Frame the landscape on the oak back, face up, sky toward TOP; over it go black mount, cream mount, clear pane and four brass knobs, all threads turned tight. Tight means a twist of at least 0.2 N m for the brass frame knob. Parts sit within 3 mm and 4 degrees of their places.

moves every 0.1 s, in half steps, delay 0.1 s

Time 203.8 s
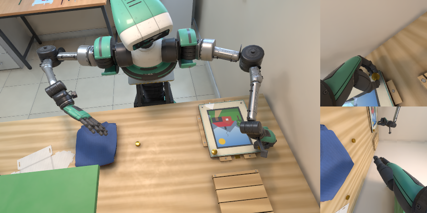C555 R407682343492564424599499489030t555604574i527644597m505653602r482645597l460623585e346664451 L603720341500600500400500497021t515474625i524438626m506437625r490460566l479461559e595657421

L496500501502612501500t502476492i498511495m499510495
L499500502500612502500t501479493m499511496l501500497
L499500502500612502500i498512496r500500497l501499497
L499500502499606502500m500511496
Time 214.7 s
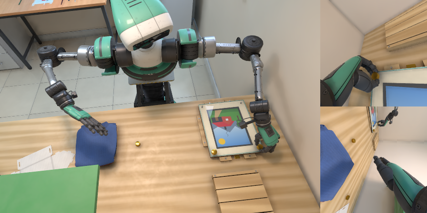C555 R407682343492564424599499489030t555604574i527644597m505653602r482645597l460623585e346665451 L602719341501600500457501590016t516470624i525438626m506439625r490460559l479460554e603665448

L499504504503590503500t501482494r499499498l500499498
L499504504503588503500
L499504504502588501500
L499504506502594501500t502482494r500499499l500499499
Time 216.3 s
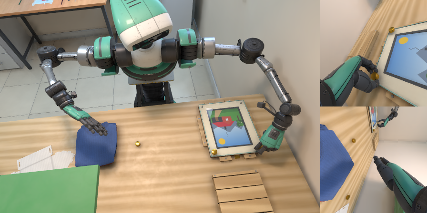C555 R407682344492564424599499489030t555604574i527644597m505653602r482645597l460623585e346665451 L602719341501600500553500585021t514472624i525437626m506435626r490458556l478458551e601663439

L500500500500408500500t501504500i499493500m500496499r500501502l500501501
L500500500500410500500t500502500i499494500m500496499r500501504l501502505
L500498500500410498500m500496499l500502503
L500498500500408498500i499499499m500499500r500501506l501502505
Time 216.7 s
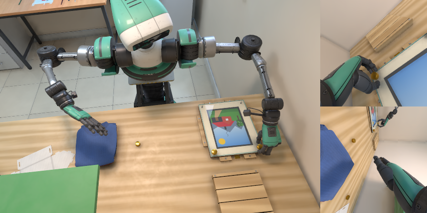C555 R407682343492564424599499489030t555604574i527644597m505653602r482645597l460623585e346665451 L602719341500600500490500600030t515475624i524430626m506431625r490459559l478459554e603665450

L501498498500404498500i499501499l500500503
L501498498500396498500r500501505e497478445
L501498498500390498500i500501500r500500502l500500502
L502496500500388498500r500500502e482464408
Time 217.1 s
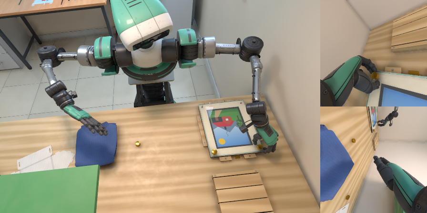C555 R407682343492564424599499489030t555604574i527644597m505653602r482645597l460623585e346665451 L602719341500600499427500569030t515475624i523431625m506431625r490460565l478460558e602664444

L502500500501386498500
L504496499501386498500l501500501
L502500500501386498500
L500502502501388498500e450492403
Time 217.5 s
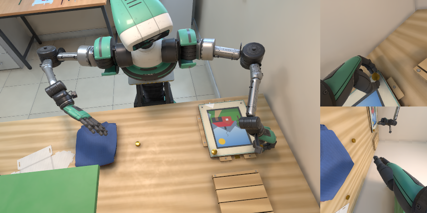C555 R407682343492564424599499489030t555604574i527644597m505653602r482645597l460623585e346665451 L603719340500600499400500495029t515475624i524431625m506431625r490460566l479461559e597658425

L498502500502402500500
L498500500500442500500
L499500502500478500500
hold
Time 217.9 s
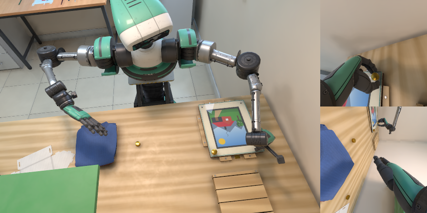C555 R407682343492564424599499489030t555604574i527644597m505653602r482645597l460623585e346665451 L603720340501600499418500442029t515475624i524431625m506431625r490460566l479460559e588658410

L500498500
hold
Lt500497500i500503500m500504500
L500500500500502500500t500496500i500504500m500505500
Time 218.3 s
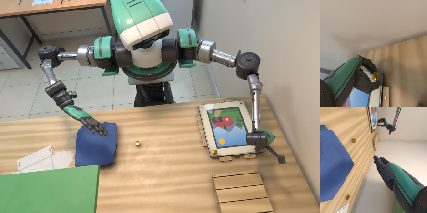C555 R407682343492564424599499489030t555604574i527644597m505653602r482645597l460623585e346665451 L603720340501600499419500442029t515475624i524431625m506431625r490460566l479460559e588658410

Lt500496500m500505500
L500500502500502500500t500496500i500504500m500505500
Lt500501500i500504500m500505500
L500500500500502500500m500501500
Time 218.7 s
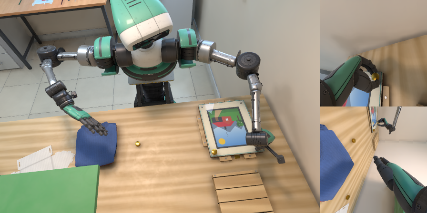C555 R407682343492564424599499489030t555604574i527644597m505653602r482645597l460623585e346665451 L603720340501600499418500443021t515472624i524436625m506436625r490460566l479460559e588658410

L500500500500516500500i500504500m500499500
L500500500502552501500i500502500
L500500500502588501500t500492498m500505498r500500499e539492567
L499500502500606502500t501486497i499505498m500508497r500500497l500500497
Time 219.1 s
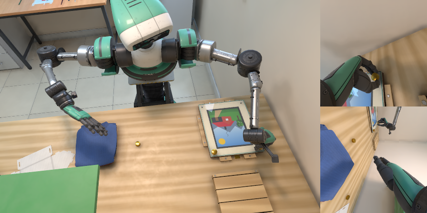C555 R407682343492564424599499489030t555604574i527644597m505653602r482645597l460623585e346665451 L603720340500600500406500465022t515474624i524439625m506436626r490460566l479460559e590657413

L497500503500610502500t501480494i498508497m499511496
L499500502500612502500t501479494i498510496r500500497
L499500502500612500500t500479493i498512496m499510496r500500497l501500498
L499502502500612500500l501499498
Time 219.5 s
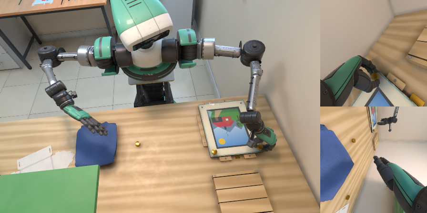C555 R407682343492564424599499489030t555604574i527644597m505653602r482645597l460623585e346665451 L602720340500600500410500543017t517471624i523438625m505439625r490460563l479460556e599660432

L499502502500610502500r500500497l500499498
L499502504500604502500r500500497l500500498
L499504504500598502500
L499504504501592504500t499481494r500499497l500500498
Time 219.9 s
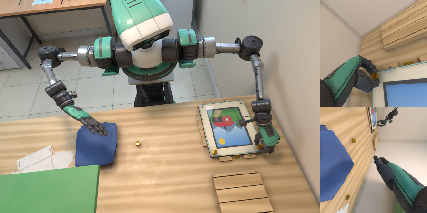C555 R407682343492564424599499489030t555604574i527644597m505653602r482645597l460623585e346665451 L602719341501600500465500594017t517470624i524437625m505439625r490460559l479460554e603665448

L501504504501588504500
L501504504500588502500
L500504502500590502500t498481494m501510496r499499499l500499499e498484459
L503504503502594501500
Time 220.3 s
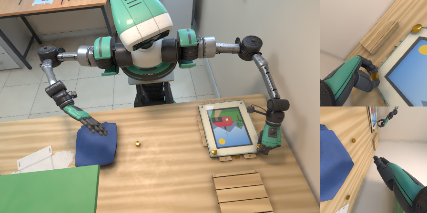C555 R407682343492564424599499489030t555604574i527644597m505653602r482645597l460623585e346665451 L602719341501600499528500596017t516470624i524438625m505439625r490459557l479459552e603665448

L503504503502602501500
L500502502502590501500r500498499l500499499e481484412
L500502500500550502500
hold
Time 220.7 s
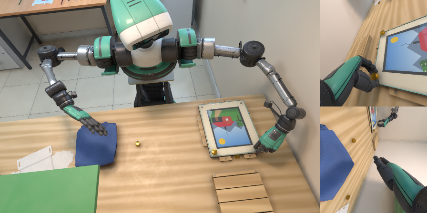C555 R407682343492564424599499489030t555604574i527644597m505653602r482645597l460623585e346664452 L602720341501600499580500560017t514471624i524438625m507439625r490458556l478458551e600662433

Lt500482494i498510496m499509496
L502502501502500500500t501480493i498511496m499510495
hold
hold
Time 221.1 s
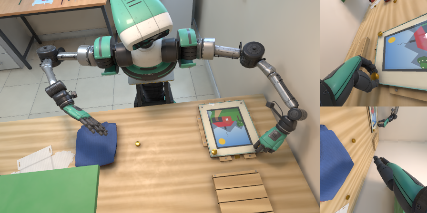C555 R407682344492564424599499489030t555604574i527644597m505653602r482645597l460623585e346664451 L602720341500600499581500558017t514470624i523438625m506439625r490457556l478458551e599661431

Lt500489497i499506498m500506498
L502502501500490500500t500499500i500501500m500501500
L501502504502454500500t500501500i500499500m500499500
L501500504502416500500t500501500i500498500m500499500
L501500504500402500500t501502500i500497500m500499500
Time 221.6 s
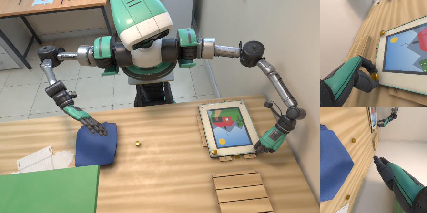C555 R407682343492564424599499489030t555604574i527644597m505653602r482645597l460623585e346664451 L602720341501600500573499568020t514472624i524438625m506437625r490457556l478458551e600661435

L500498502498406499500t500503500i500497500m500499500
L500500500498410499500t500503500i500496500m500499499
L500500500498410499500i500498500
L500498500498410499500
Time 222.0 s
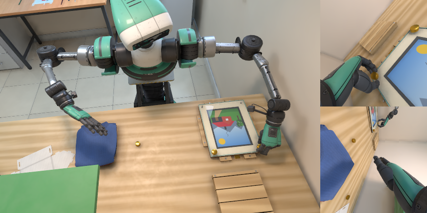C555 R407682343492564424599499489030t555604574i527644597m505653602r482645597l460623585e346664451 L602719341501600500514499599026t514474624i524434625m506433626r490457556l478458551e603665448

L500498498498408499500
L500498498500404498500m499501500
L500496498500396498500e497478445
L500496498500390498500
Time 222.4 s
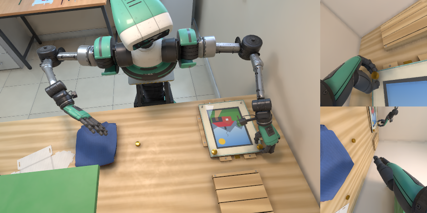C555 R407682343492564424599499489030t555604574i527644597m505653602r482645597l460623585e346664451 L602719341500600500450500587027t514475624i524432625m506433625r490457556l478458551e603665448

L501494498498388499500e482462408
L501498498500388498500i500499500m501498500r500502503l501502502
L501496498500386498500t501500500r500503504l500501502
L500500498502386500500r500502506l500501504e454484396
